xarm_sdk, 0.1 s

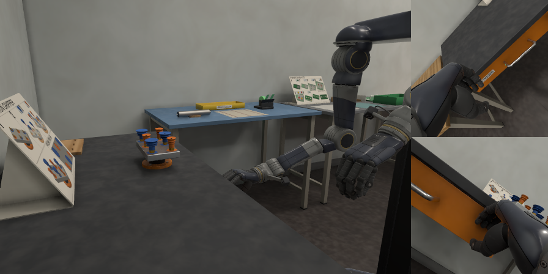R 585 -208 777, 75 14 -65, 63 12 76, 32, tips 15 23 124, 21 70 126, 4 70 125, -12 71 121, -27 73 109. L 459 160 936, 8 -1 -100, -98 17 -8, 32, tips 15 -23 124, 21 -70 125, 4 -70 125, -12 -71 122, -28 -73 109. Base. Camera 1007 571 1213, -39 -89 -25, -92 40 0
right.set_servo_cartesian([585.4, -208.1, 777.5, 130.2, 0.1, 100.6])
right.set_gripper_position(287)
right.move_thumb(14.9, 22.7, 124.2)
right.move_index(21.4, 70.3, 125.8)
right.move_middle(3.9, 70.0, 125.0)
right.move_ring(-12.1, 71.2, 121.5)
right.move_little(-27.1, 72.6, 109.1)
left.set_servo_cartesian([458.9, 160.3, 936.1, -175.4, 0.3, -99.9])
left.set_gripper_position(279)
left.move_thumb(14.9, -23.5, 124.3)
left.move_index(20.9, -70.2, 125.1)
left.move_middle(4.2, -69.9, 125.0)
left.move_ring(-12.4, -71.1, 121.6)
left.move_little(-27.5, -73.1, 109.1)
base.move(0.0, 0.0, 0.0)

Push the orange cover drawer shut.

right.set_servo_cartesian([590.4, -207.7, 777.4, 130.3, 0.1, 100.7])
right.set_gripper_position(298)
right.move_thumb(14.8, 22.8, 124.1)
right.move_middle(3.6, 73.2, 125.7)
right.move_ring(-12.2, 71.1, 121.5)
right.move_little(-27.2, 72.6, 109.0)
left.set_servo_cartesian([458.9, 160.4, 936.0, -175.4, 0.3, -99.9])
left.set_gripper_position(278)
left.move_thumb(14.8, -23.2, 124.3)
left.move_index(21.2, -70.7, 125.1)
left.move_middle(4.2, -69.9, 125.1)
left.move_ring(-12.6, -71.4, 121.9)
left.move_little(-27.9, -72.6, 109.2)
base.move(0.1, 0.0, 0.0)
